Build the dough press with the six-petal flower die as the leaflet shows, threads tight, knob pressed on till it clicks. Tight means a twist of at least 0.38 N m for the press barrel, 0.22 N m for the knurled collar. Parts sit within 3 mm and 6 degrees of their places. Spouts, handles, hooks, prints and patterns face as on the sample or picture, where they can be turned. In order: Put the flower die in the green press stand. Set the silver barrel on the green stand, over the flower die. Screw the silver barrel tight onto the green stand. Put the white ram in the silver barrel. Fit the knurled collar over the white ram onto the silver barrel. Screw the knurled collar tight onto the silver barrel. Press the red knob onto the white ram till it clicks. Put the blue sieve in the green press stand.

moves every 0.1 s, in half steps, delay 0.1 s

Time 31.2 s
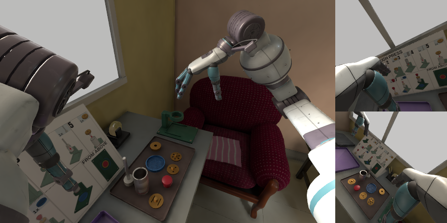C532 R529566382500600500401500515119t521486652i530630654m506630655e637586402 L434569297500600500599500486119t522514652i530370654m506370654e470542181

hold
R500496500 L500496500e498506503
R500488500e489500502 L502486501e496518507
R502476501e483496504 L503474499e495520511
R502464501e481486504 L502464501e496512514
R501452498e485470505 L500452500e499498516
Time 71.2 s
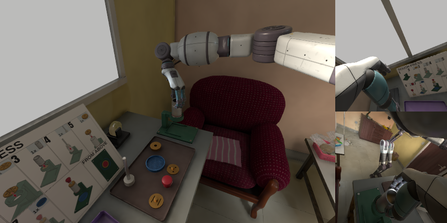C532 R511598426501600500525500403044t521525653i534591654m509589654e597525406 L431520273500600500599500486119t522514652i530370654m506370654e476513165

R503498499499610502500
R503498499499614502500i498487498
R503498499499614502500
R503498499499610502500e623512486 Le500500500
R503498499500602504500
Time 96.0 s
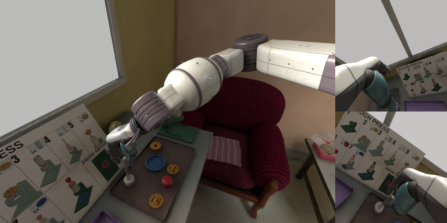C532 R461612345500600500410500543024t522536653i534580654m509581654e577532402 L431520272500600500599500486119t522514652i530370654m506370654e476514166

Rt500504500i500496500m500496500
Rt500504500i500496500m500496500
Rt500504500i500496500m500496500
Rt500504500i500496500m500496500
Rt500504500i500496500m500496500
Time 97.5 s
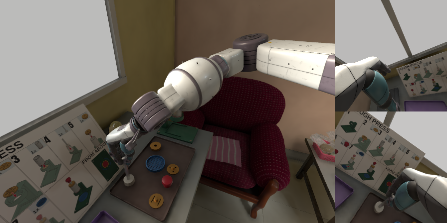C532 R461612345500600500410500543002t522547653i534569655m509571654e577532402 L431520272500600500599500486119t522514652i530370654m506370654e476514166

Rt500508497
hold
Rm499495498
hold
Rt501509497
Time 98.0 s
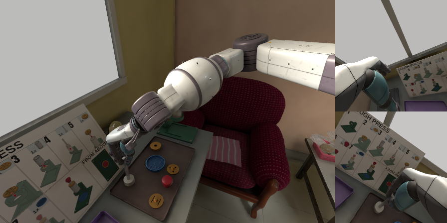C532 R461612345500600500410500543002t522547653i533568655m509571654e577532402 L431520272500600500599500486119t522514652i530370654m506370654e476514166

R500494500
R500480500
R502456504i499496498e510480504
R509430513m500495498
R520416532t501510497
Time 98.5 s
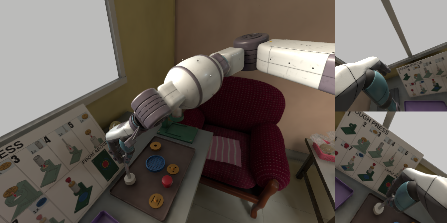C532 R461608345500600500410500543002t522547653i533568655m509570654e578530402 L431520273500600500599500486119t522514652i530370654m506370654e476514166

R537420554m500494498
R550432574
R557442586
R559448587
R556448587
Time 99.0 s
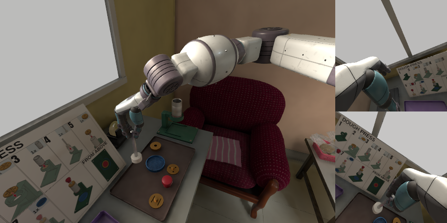C532 R470590359500600500410500543001t522547653i533568654m509570655e596526406 L431520272500600500599500486119t522514652i530370654m506370654e476514166

R556446587
R558448589
R558450589
R558448589
R558448589
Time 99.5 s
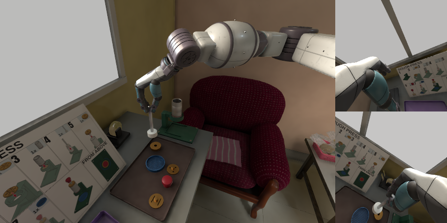C532 R485577381500600500410500543001t522547653i533568654m509570655e619525406 L431520272500600500599500486119t522514652i530370654m506370654e476514166

R558448589e570508490
R557448586e564512489 Le501492498
R557448586e557512489
R556446587e552510488
R558452589
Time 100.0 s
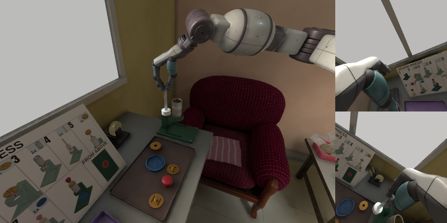C532 R499563403500600500410500543001t522547653i533568654m509570655e637527404 L431520272500600500599500486119t522514652i530370654m506370654e476513165

R556460588
R553472581t500509498m499494497
R540498563
R522522536
R508532514
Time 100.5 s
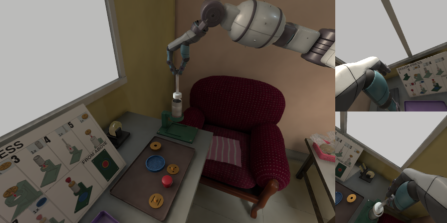C532 R512556424500600499410500543001t522547653i533568654m508570654e647529401 L431520272500600500599500486119t522514652i530370654m506370654e476513165

hold
R498506499
hold
hold
hold
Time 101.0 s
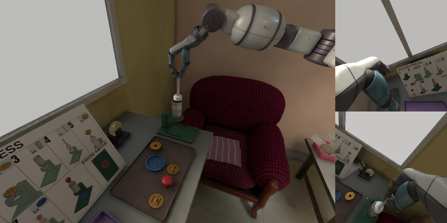C532 R513560425500600500410500543001t522547653i533568654m508570654e648529400 L431520272500600500599500486119t522514652i530370654m506370654e476513165

R498508499
R496516500501498503500
R496522500
R498526499e503510499
R500538500e504506498
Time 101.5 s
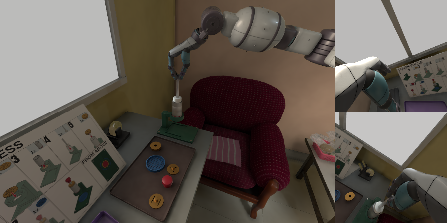C532 R512563425499600500410499543001t522547653i533568654m508570654e649529400 L431520272500600500599500486119t522514652i530370654m506370654e476513165

R500550500e507502497
R502560501e507498497
R500556500e506504499
R500550500t499509497m500494497
R500538500
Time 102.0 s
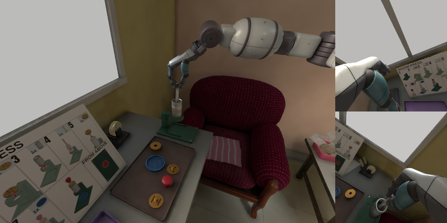C532 R512575425500600500410500543001t522547653i533568654m508570654e650530399 L431520272500600500599500486119t522514652i530370654m506370654e476513165

R503534499
R498520499
R498512499
hold
hold
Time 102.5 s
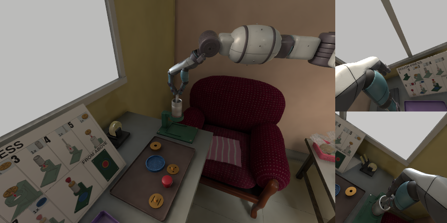C532 R512582425499600500410499543001t522547653i533568654m508570654e651529399 L431520272500600500599500486119t522514652i530370654m506370654e477512165

hold
Rt500505499i500498500m500497499
Rt500499500i500499500m500499500
Ri500501500m500501500
hold
Rt500500499i500502500m500501500
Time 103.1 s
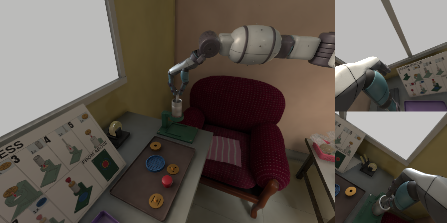C532 R512582425499600500410499543003t522545654i534568655m509571655e651529399 L431520272500600500599500486119t522514652i530370654m506370654e477512165

Rt500499500i500502500m500501500
Rt500495500i500506500m500505500
Rt500491500i500510499m500510499
Rt500491500i500510500m500510500
Rt500494500i500506500m500505500
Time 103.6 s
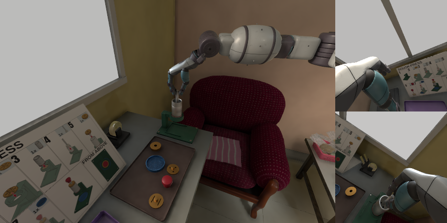C532 R512582425499600500410499543013t522541653i533575654m509576655e651529399 L431520272500600500599500486119t522514652i530370654m506370654e477512165

hold
Rm500499500
hold
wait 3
R500484500500496500500
R498470499500490500500
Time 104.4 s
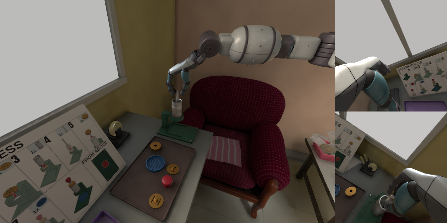C532 R512582425499600500409499542025t522535653i534580654m508581654e651529399 L431520272500600500599500486119t522514652i530370654m506370654e477512165

R492462490500482500500
R482472479500474500500t500498500i500502500m501502500
R467508462500468500500t500495500i500505500m501505500
R455548448498466499500t500491500i500509500m500508500e464504512
R447576438499466497500t500489500i500510500m500510500
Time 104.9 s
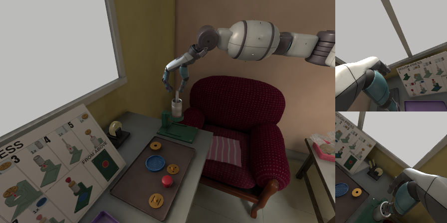C532 R508578420499600500403499524031t521532653i534584654m509584654e648529400 L431520272500600500599500486119t522514652i530370654m506370654e477512165

R444582436500466500500t500489500i500511500m500511500
R444580436500464500500t500489500i500511500m500511500
R446584435500464500500t500492500m500508500
R446584435499464502500
R447588438499464502500
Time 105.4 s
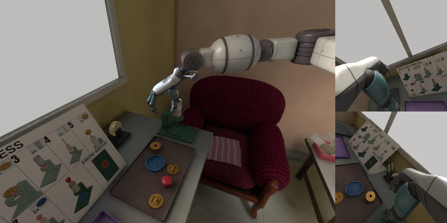C532 R494599403500600500400500493061t521517654i534599654m509599655e634528404 L431520272500600500599500486119t522514652i530370654m506370654e476513165

R453596447500464500500
R461602454500464500500
R473604468500464500500
R482598479499468502500
R492580490499474502500
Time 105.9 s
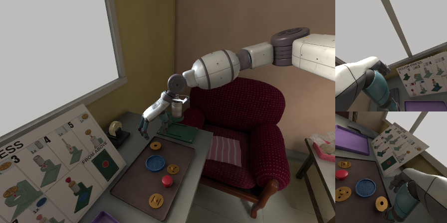C532 R485623392501600500407501462063t521516653i534600654m509600655e615528406 L431520272500600500599500486119t522514652i530370654m506370654e476513165

R498556496500482500500
R500528500502490501500
hold
hold
R500500500
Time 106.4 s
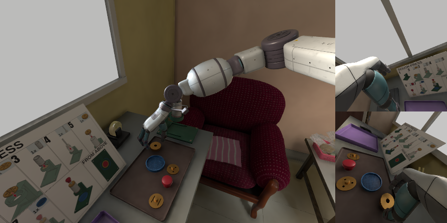C532 R484634391500600500412500452063t521516653i534600654m509600655e607530406 L431520272500600500599500486119t522514652i530370654m506370654e476513165

hold
hold
hold
hold
R502510501
R504522500
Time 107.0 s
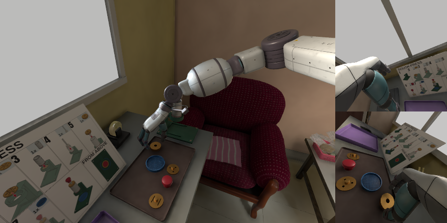C532 R484634391500600500412500452063t521516653i534600654m509600655e607530406 L431520272500600500599500486119t522514652i530370654m506370654e476513165

R504530500
R500528500
R500518500
hold
hold
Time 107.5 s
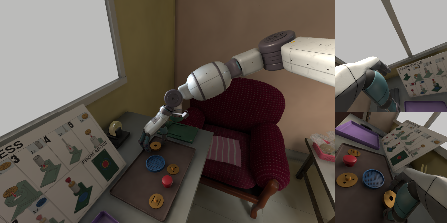C532 R485639391500600500412500452063t521516653i534600654m509600655e606532406 L431520272500600500599500486119t522514652i530370654m506370654e476513165

R500500500t500505500i500499500m500498500
Rt500508500i500495500m500495500
Rt500511500i500492500m500491500
Rt500511500i500489500m500489500
Rt500498500i500489500m500489500
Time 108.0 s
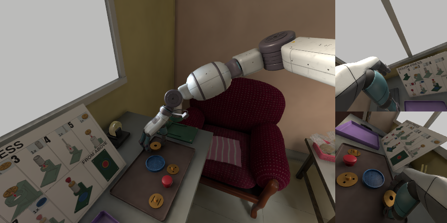C532 R485640391500600500412500452050t521524654i534594654m509594655e606532406 L431520272500600500599500486119t522514652i530370654m506370654e476513165

Rt500504499i500499500m500499499
Rt501515497i499498499m500497498
Rt502527494i499496498m499495497
Rt502526494i499491498m499491497
Rt502524495i499488498m499488497
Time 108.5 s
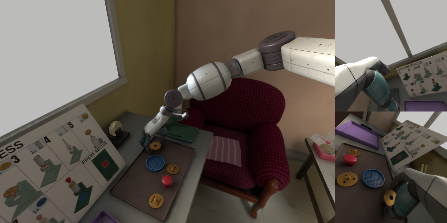C532 R485640391500600500412500452047t521525653i534593654m509593654e606532406 L431520272500600500599500486119t522514652i530370654m506370654e476513165

Rt502522495i499487498
hold
R500500500m500488497
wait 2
R501488498500494500500
R501472498500486500500
R498450499500476500500
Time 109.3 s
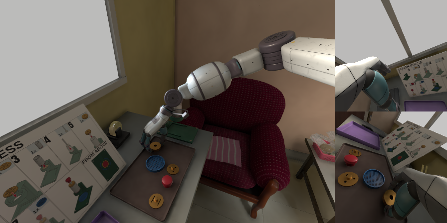C532 R485639391500600500413500450046t522526653i534593654m509592654e606532406 L431520273500600500599500486119t522514652i530370654m506370654e476513165

R500432500500468500500
R500420500498464499500
R500418500498462499500e487484501
R498420499498462499500
R498420499500460500500
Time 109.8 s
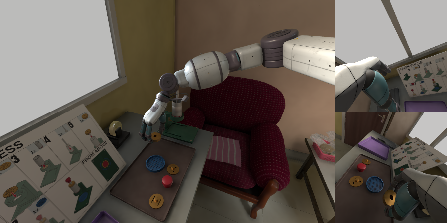C532 R485622391500600500431500428046t522526653i534593654m509592654e606530406 L431520272500600500599500486119t522514652i530370654m506370654e476513165

R502420501501460498500
R502422501501462498500
R502424504499462497500
R502426504499462497500
R505430508501460498500
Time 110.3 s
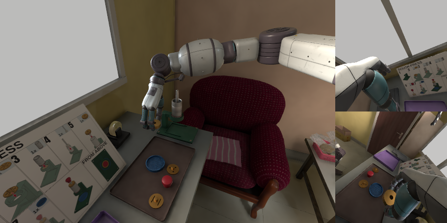C532 R485603392500600500459500409046t522526653i534593654m509592654e602527406 L431520272500600500599500486119t522514652i530370654m506370654e476513165

R510432511500460500500
R514436516500462500500e471482498
R516440520499462497500
R518444523501462498500
R522450526501460498500
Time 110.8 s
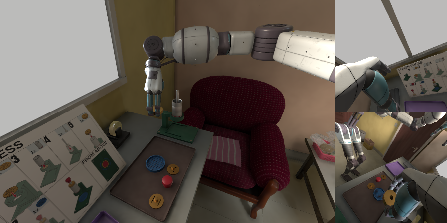C532 R488587395499600500491499400046t522526653i534593654m509592654e596524406 L431520273500600500599500486119t522514652i530370654m506370654e477512165

R526454533501462498500
R530458538501462498500
R534464543501462498500
R537468547501460498500
R542472553501460498500
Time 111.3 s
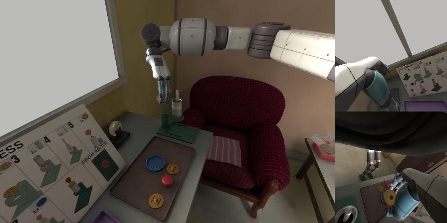C532 R495577404499600499524500403046t522526653i534593654m509592654e592522405 L431520273500600500599500486119t522514652i530370654m506370654e477513165

R542478553502462497500
R536482544502470497500e498490499
R525486532501478498500e498484499
R522490526501482498500e500476500
R518490523501484498500t501522495i498487498e500464500
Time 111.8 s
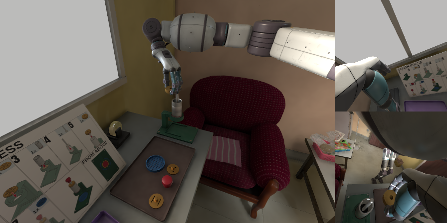C532 R504573415499600499549500413046t522526653i534593654m509592654e591520405 L431520273500600500599500486119t522514652i530370654m506370654e476513165

R520490525501484498500e499456497 Le499504502
R521490527503480499500e499452494 Le500500500
R524494529503478499500e500450493
R522494528500478500500e497456493
R520500525500476500500e499468494
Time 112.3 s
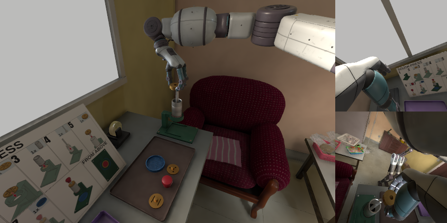C532 R509571422500600500563500422046t522526653i533593654m509592654e591510404 L431520272500600500599500486119t522514652i530370654m506370654e476513165

R517512518501476498500e495482497
R510514511501482498500e495488497
R502506504
hold
hold
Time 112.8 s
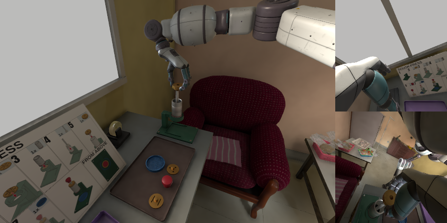C532 R512573426500600499573499432046t522526653i533593654m509592654e590505403 L431520273500600500599500486119t522514652i530370654m506370654e476513165

hold
hold
hold
R496506502502500497500
R492514505503500495500
R493524503e484510499
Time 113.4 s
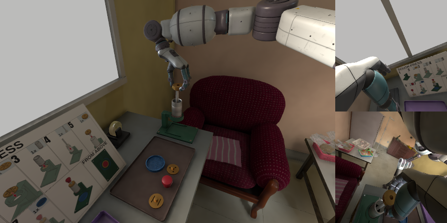C532 R512574426502600500573499432046t522526653i533593654m509592654e590505403 L431520273500600500599500486119t522514652i530370654m506370654e476513165

R497528501501500498500t500522496m501488497e493520503
R502542501e501532506
R502552504e501536506
R503552502e498536506
R502540501t502524495i499489498
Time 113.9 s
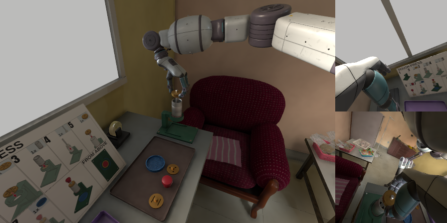C532 R511584427503600501573498432046t520525653i533592654m510592655e588510404 L431520272500600500599500486119t522514652i530370654m506370654e476513165

R498528499
R498520499
R501512498
hold
hold
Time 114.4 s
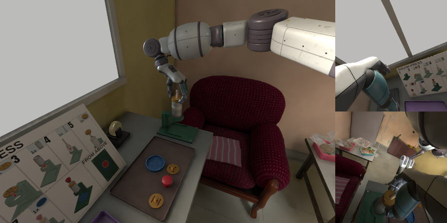C532 R511590427502600501573499432046t520526653i534593655m510593655e587514404 L431520272500600500599500486119t522514652i530370654m506370654e476513165

hold
hold
R500502500500506500500t504523495i498488498m499487496
R502502501499512502500
R502502501498516503500
R501502503498518503500
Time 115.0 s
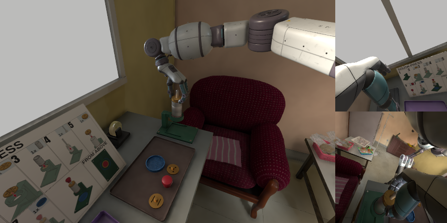C532 R511590427502600501571500429046t520526653i534593655m509592655e588514404 L431520272500600500599500486119t522514652i530370654m506370654e476513165

R502502501499528502500
R500502500497542501500
R502502501497566501500
R502502501497590501500
R503500502499604502500
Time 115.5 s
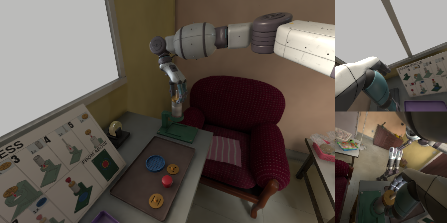C532 R511590427500600501538500407046t521526653i534593655m509592655e597518406 L431520272500600500599500486119t522514652i530370654m506370654e476513165

R503500502499608502500
R502500501499610502500
R502500501497610501500
R502500501498610503500
R503500499498608503500e621556482
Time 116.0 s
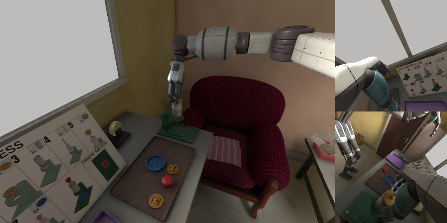C532 R511591427502600501456502410046t521526653i534593655m509592654e618526406 L431520272500600500599500486119t522514652i530370654m506370654e476513165

R501500498500602504500
R500500500501594503500e588546477
R500500500501588503500
R500500500501584503500
R500500500501580503500e548512483
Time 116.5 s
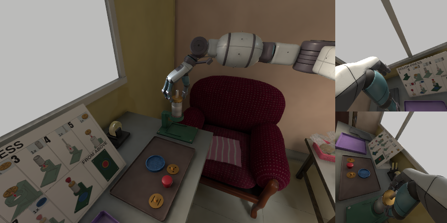C532 R512591427502600500403502474046t522525653i534593655m509591654e642537402 L431520272500600500599500486119t522514652i530370654m506370654e476513165

R500500500501576503500
R497500501501576503500
R497500501502578501500e508496498
R497500501502580501500
R497500501500582500500e479494508
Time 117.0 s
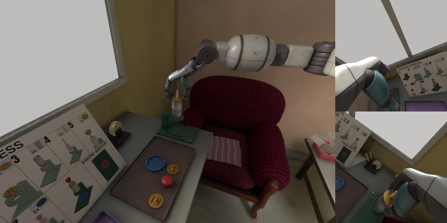C532 R512591426500600499409501541046t522525653i533592655m509591654e649537399 L431520272500600500599500486119t522514652i530370654m506370654e476513165

R496500502500586500500
R498500503501592498500
R497500501501598498500m500491497
R496500502501604498500
R496500502502608497500
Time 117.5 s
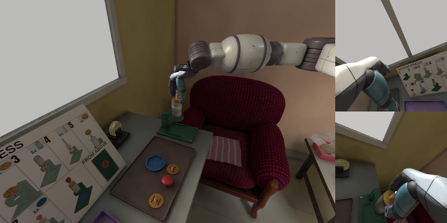C532 R512591426499600499462501592046t521524653i533591654m509590654e639533403 L431520272500600500599500486119t522514652i530370654m506370654e476513165

R498500503500608496500
R498500503500608496500
R498500503500608496500e381464508
R499500502499600494500
R499500502499578494500e420468499 Le501496498
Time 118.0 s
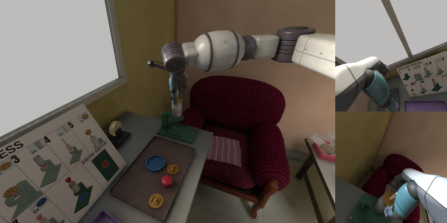C532 R512591426498600500551501586046t519524653i533591654m509590654e613525407 L431520272500600500599500486119t522514652i530370654m506370654e476513165

R499500502499552494500
R501498503499526497500
Rt507525495m500490497
hold
hold
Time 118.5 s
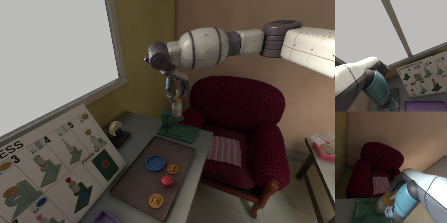C532 R512591426499600500581500559046t519524653i533591654m509591654e602521406 L431520272500600500599500486119t522514652i530370654m506370654e476513165

R501500503499498497500t505523495i499491498m500491497
R501502503499496497500t502510499i499496499m500496499
R501502503498496499500t499500500i501500500m500501500
R501500503498494499500t499499500i500501500
R501502503498494499500m500501500
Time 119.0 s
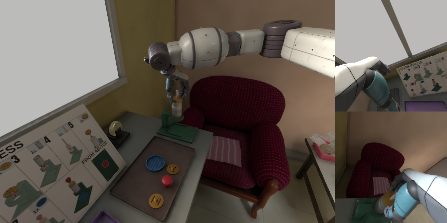C532 R512591426500600501580500560048t520523654i533592654m509591654e603521406 L431520272500600500599500486119t522514652i530370654m506370654e476513165

R499502502498492499500t501500500i500501500m500501500
R500502500498478499500t500499500i500502500m500502500
R502500501500460500500t501495500i500506500m500505500
R503500499500432500500t502492499i500508500m500508500
R503500499502408501500t502494500i500506500m500506500
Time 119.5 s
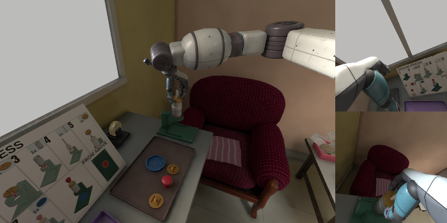C532 R512591427500600500569500572054t519520654i533594654m509594654e606522407 L431520272500600500599500486119t522514652i530370654m506370654e476513165

R503500499502394501500t501498500
R503500499501392503500e618546485
R502498501499390502500
R500500500499390502500e615552476
R502500501501396503500
